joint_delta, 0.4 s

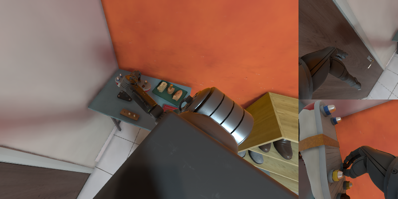R joints 15 12 4 88 -42 -70 26, 532 -451 957, -10 -59 -80, 80 -53 29, 15, tips 12 24 105, 20 52 106, 6 51 106, -8 34 55, -18 33 50. L joints 16 147 -2 75 150 -81 -10, 367 435 1552, 0 0 -100, -100 0 0, 81, tips 13 10 103, 18 -89 104, 3 -89 105, -11 -90 102, -24 -88 86. Torso joints 862. Base. Head -50 54. Camera 100 -55 1523, 38 -45 -81, -76 -65 0

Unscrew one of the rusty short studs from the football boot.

R500501500499501501500485t508546471i495473486m498478486r500500497l500500498 L499500501499500500500500 B500500500
